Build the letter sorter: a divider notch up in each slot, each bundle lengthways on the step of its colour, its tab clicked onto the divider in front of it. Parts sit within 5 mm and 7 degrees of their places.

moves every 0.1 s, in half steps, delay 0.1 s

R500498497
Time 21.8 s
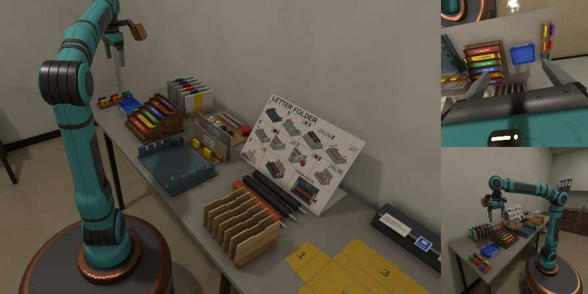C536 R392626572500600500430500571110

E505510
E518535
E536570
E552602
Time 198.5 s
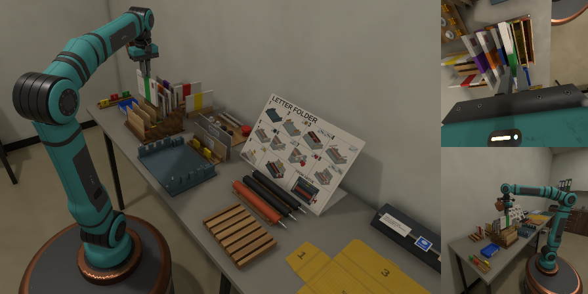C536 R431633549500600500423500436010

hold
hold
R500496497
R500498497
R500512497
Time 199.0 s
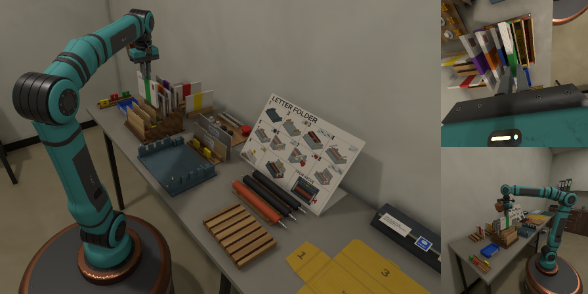C536 R431634549500600500423500436010

R500528497
R501548498
R501562498
R501566498
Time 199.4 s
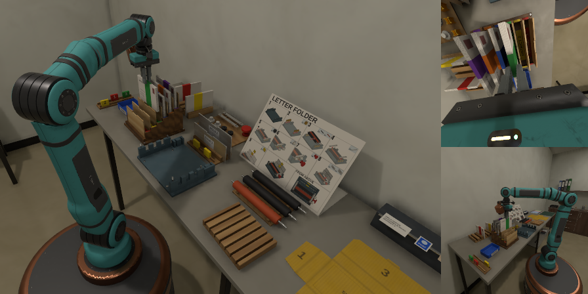C536 R431641549500600500423500436010

R500562500
R500548500
R501536498
R500526497
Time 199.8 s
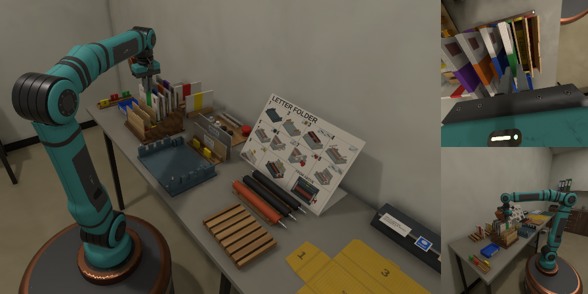C536 R431651550500600500423500436010

R500520497
hold
hold
hold
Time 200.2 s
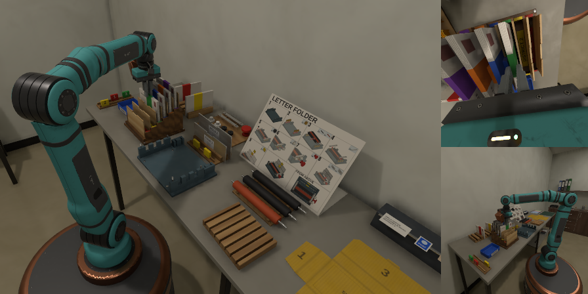C536 R431654550500600500423500436010

R500498497500500500510
R500498497500500500506
hold
hold
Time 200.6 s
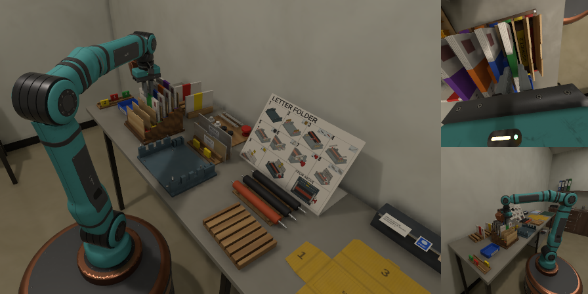C536 R431654550500600500423500436016

R498496499
R498484499
R497468503
R486448520502500501500
